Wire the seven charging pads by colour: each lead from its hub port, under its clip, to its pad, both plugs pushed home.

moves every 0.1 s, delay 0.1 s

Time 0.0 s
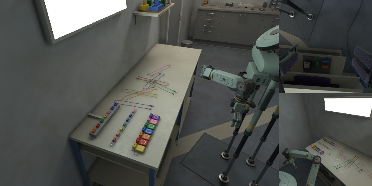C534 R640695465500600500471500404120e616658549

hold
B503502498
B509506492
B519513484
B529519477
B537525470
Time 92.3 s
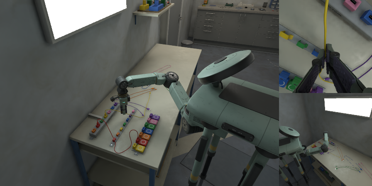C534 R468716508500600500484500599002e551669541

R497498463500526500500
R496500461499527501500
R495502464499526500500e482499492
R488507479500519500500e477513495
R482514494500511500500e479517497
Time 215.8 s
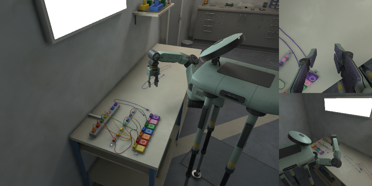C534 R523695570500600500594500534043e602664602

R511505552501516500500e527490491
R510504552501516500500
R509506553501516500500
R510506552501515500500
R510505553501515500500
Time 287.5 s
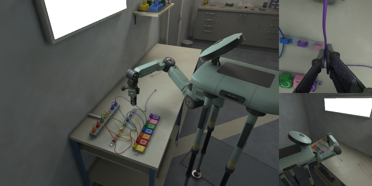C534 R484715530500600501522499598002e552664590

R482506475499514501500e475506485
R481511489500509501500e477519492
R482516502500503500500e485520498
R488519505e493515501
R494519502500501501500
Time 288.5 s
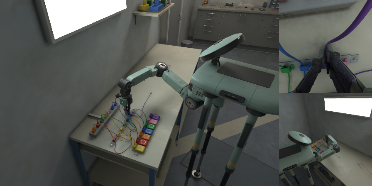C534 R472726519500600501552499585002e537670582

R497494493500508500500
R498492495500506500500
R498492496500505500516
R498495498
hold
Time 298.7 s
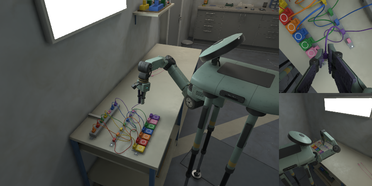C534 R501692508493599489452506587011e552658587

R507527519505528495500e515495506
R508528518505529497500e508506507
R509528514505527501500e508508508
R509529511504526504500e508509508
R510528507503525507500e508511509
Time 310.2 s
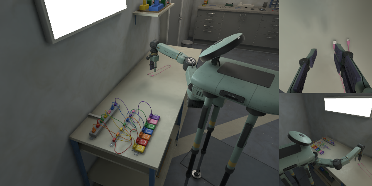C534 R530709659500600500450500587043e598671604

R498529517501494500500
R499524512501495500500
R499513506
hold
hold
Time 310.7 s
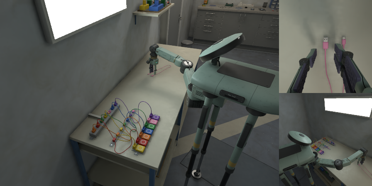C534 R530722668500600500441500581043e594678606

hold
hold
hold
R501507501500501500482
R502514501
R502517501499501500500
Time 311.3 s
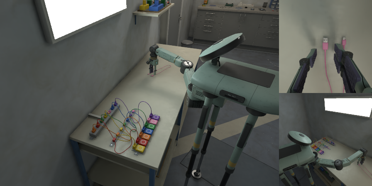C534 R530724668500600501442499581040e595678606

R501514501
R500508500
R500502500
hold
R500501500500500500488
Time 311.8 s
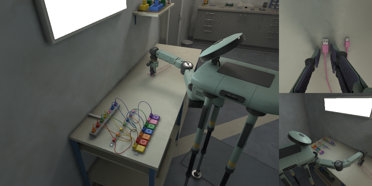C534 R530728668500600500442500582025e596681607

hold
hold
hold
R500500500
hold
R500500500500500500497
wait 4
R501488498
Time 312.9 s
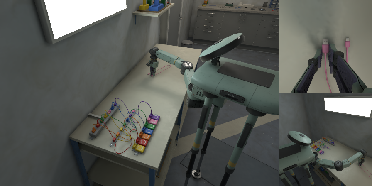C534 R530728668500600500442500582015e596681607

R501476496
R501466494
R501462493501501501500
R502460490502502502500
R503460488503502503500
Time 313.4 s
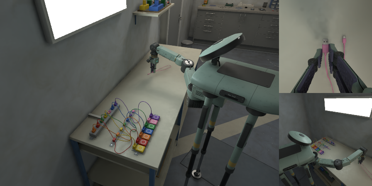C534 R531715665499600501443499582015e596675605

R504454483504504505500
R505448478506506507500
R506446474508507510500
R507445471509508512500
R507444470509509513500
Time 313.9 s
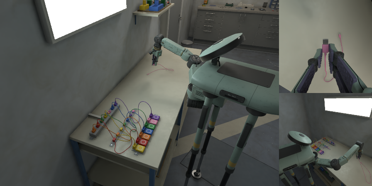C534 R533690655488599512451484586015e609663600

R507443469509509513500
R506445470508508513500e526493487
R506444469508508514500e520500492
R507445471507508515500e513504497
R506442471506508516500e510500496
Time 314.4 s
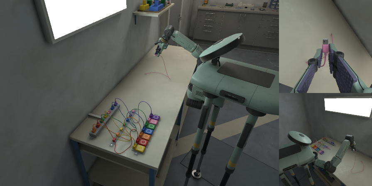C534 R537660639469590532472460587015e626656592

R506444473504508518500e508497495
R505444475502508520500e505498496
R504444476500507521500e504497496
R503446478498506522500e500498499
R502448480497505523500e499499500
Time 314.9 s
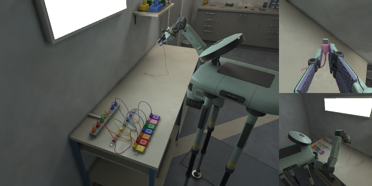C534 R540629624446572544501449586015e630655589

R502450482496504523500e500498499
R502453484495503522500e496499501
R502453484494502523500e494499502
R501452484493502523500e495498501
R502453484493502523500
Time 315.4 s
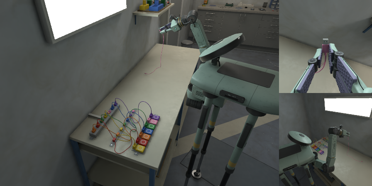C534 R541602614424548543527462589015e628653589

R502453484493501523500e491497503
R502454485493500522500e484499506
R501455485493499521500e486496503
R501458486494499520500e492495500
R502468489495499515500
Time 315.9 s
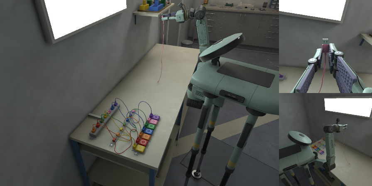C534 R543577605410520540538489592015e623651590

R501480493497499510500
R500489497499499506500
hold
hold
hold
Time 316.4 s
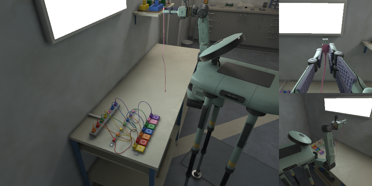C534 R543567602408506537538500593015e622650590

hold
hold
hold
R496509493499501498500
R492519484497501495500
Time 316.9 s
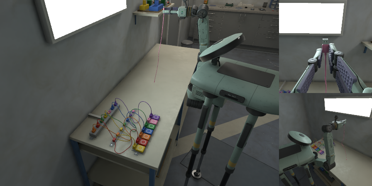C534 R543567602408506537538500593015e622650590

R488529475496500492500
R486536469496500490500
R484541465496500489500e500500500
R483543463495499488500
R482543464495499487500
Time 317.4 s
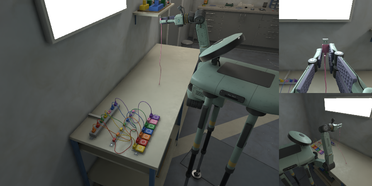C534 R537583588410522538539500592015e624650590

R481544463496499486500e487494501
R481543463497497485500e482493502
R480543465498495484500e484492500
R480544466499494483500e484490498
R479543466500492482500e480490498
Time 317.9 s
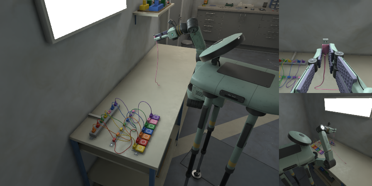C534 R527606569417546533535496594015e618648590

R479542468501490482500e477491499
R479541469502488482500e469494503
R480539471501488483500e466497504
R479539471501487483500e467497502
R478539472500486483500e468497500
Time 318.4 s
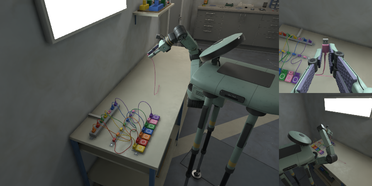C534 R515629552432570520514486598015e604644590

R476540472499487484500e466497499
R473541473498489484500e458501499
R470542473497491484500e447506499
R468542474497493484500e441510497
R466541476497496484500e439513493
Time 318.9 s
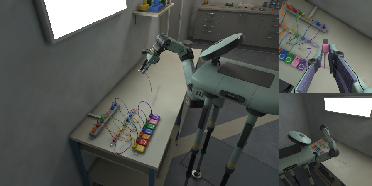C534 R502651537453588506488487598015e583644590

R464540477497499484500e445510487
R464538479498501485500e452505482
R464537480498503486500
R463537480498504486500
R463537479497506487500
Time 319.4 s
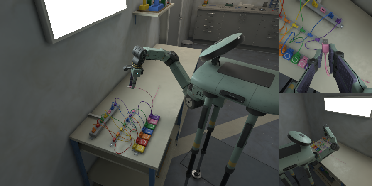C534 R483672525482598501484496599015e554648581

R465535478497508488500
R469533478498511489500
R471531476498513491500
R472530475498516492500
R473531476498518493500
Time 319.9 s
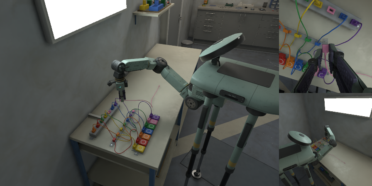C534 R465691512506600498500502600015e531654566

R476533484499518493500
R479533493499518493500
R482533504499516494500
R486531512500513495500
R492522518500509497500
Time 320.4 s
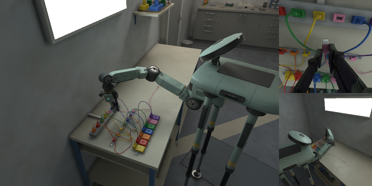C534 R453709505519598492531501595015e519664554

R497511519
R500504513
hold
R500500500
hold
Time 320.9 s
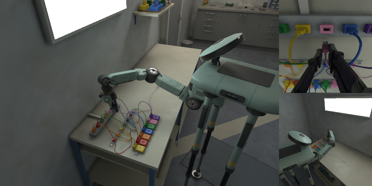C534 R451715512521597491538501592015e519668557

hold
hold
hold
hold
hold
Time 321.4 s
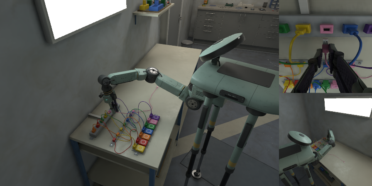C534 R451715512521597491538500592015e519668557

hold
hold
hold
hold
R500501501
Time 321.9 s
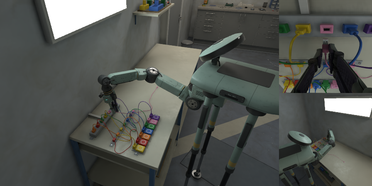C534 R451715512521597491538501592015e519668557

R498506503501500500500
R496511504
R495509503
R494503503
R495498502501499502500
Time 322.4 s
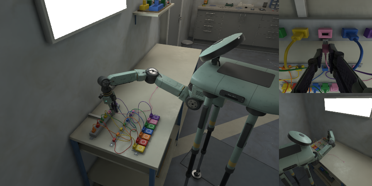C534 R450718513521597492538500592015e518670557

R497496501501499503500
R496493501502500505500
R495491502502500506500
R494490503503500507500
R494491503503500507500
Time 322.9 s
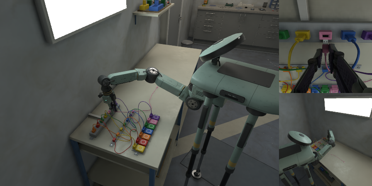C534 R448716514516599494538500593016e519668557

R493493503503500508500e507488503
R493493503503500508500
R492494504503500507500
R492496504502500507500
R495498503
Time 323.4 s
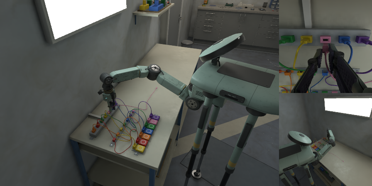C534 R445712515504600499538500593016e522663558

R498498501501500502490
R500495499
R501493499500500501500
R498496502496500505500e505505513
R493500505492500508500e508514523
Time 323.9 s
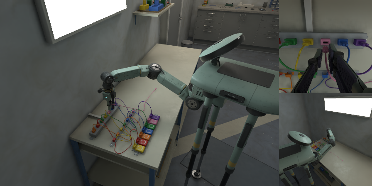C534 R444710516499600500538500593015e523661559

R493503504494500508500e507511519
R496503501499500506500e505505511
R499503499
R500504500
hold
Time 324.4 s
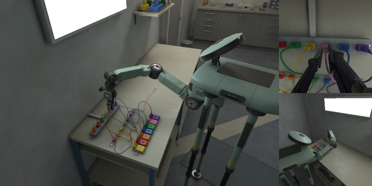C534 R442711517488599494537510592014e526665566

hold
hold
R500501500
R500502500
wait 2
R501502500
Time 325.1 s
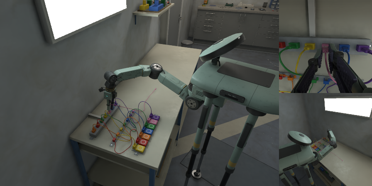C534 R442712517488599494537510592014e526665567

R502501500
R503501500
R503501501
R502501503500501499500
R502501503501500497500
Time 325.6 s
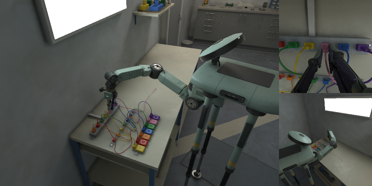C534 R442712517487599494537510592014e526665567

R500501502502500494500
R499501502504500491500
R498503501505500492500
R498504500505500494500
R498503500
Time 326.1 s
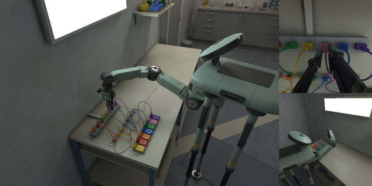C534 R442712517498600499537502593014e522665561

hold
hold
R500505501
R500507501
R500509501
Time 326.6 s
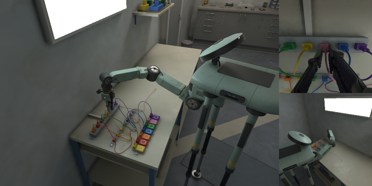C534 R441713517499600500537500593014e521666559

R500511501
R500513501
R500514501
R500513501
R500511501
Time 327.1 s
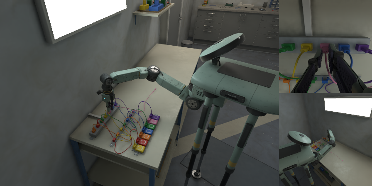C534 R441714517498600501537500593014e521666559

hold
hold
R500508501
R500504501
R500501501
R500498501
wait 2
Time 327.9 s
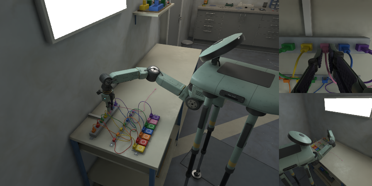C534 R441714517500600500537500593014e520666559

R501499501500501500512
R501498501
R501491501
R501481501
R502467500
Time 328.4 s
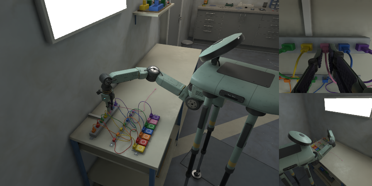C534 R441714517500600500538500592014e521666559

R505458499
R510465495
R513473493
R514480494
R512488495
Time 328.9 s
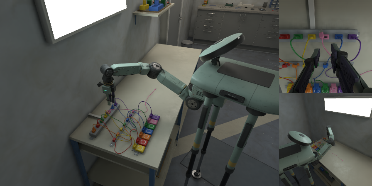C534 R446696515499600500538500592027e523658556

R507495498
hold
hold
hold
hold
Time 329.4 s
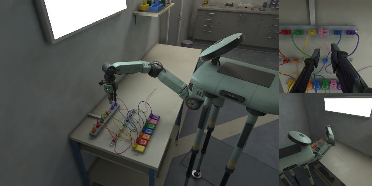C534 R449694514500600500538500592027e525656557

hold
hold
hold
hold
hold
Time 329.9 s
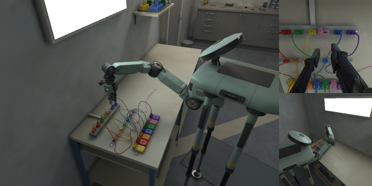C534 R449694514500600500538500592027e525656557

hold
hold
hold
hold
hold
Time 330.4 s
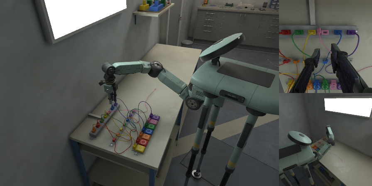C534 R449694514500600500538500592027e524656557

hold
hold
R500501500500498500491
R500508499500491500500
R500517498500482500500
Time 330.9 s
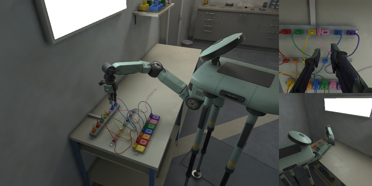C534 R449694514500600500536500593023e524656557

R500523498500476500500
R500524497500474500500
R500525497500476500500
R500524498500480500500
R500521499500487500500
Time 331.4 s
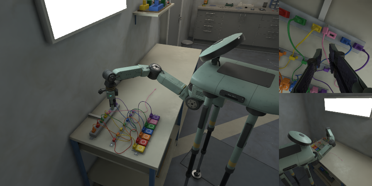C534 R449707513500600500494500600018e523663561

R499518500500494500500
R500516500500498500500
R500515500500499500482
R500509500
hold
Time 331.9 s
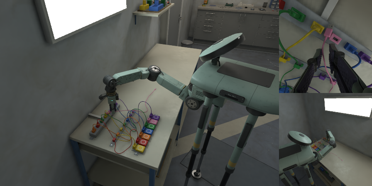C534 R448716513500600500484500599015e522668563

hold
hold
hold
hold
hold
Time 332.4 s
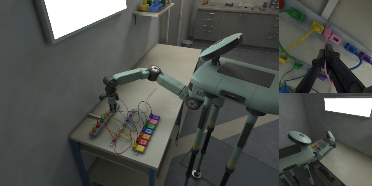C534 R448716513500600500484500599002e522668563

hold
hold
R501489500
R502477500
R503468500
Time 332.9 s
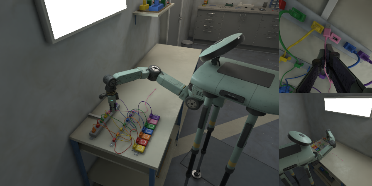C534 R449713513500600500484500599001e522667563

R503465501
R503463502
R505465505500502500500
R509474517500506500500
R514484531500510500500
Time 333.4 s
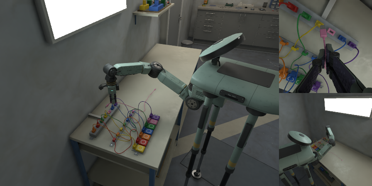C534 R451694514499600500486500599001e525659560

R519494542500513499500
R520500545500514500500
R521503547500515500500
R520504546500515499500
R518507545500516499500
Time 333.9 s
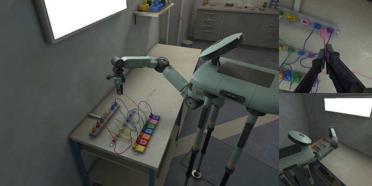C534 R461692537499600500511500599001e538656574

R517513544500516500500
R514519538500515500500
R510524534500516499500
R507529529500515499500
R505533526500514500500
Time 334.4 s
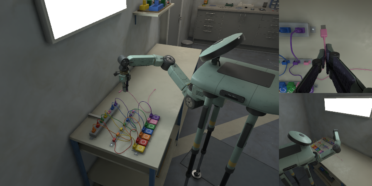C534 R468702558500600500540500592001e551658587

R504533524500514500500
R504533522500514500500
R503528516501510500500
R502523509501506500500
R500519505
